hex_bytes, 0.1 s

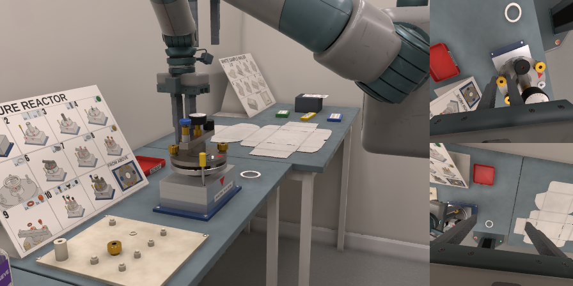R -29 46 1262, 0 100 0, 41 0 91, 128. L -78 273 1024, 1 100 -2, 81 -2 -59, 24. Base. Camera 414, 0 27 96, 100 2 0

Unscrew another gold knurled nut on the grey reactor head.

8008008008008008000008008008007FC807960FF3800800800
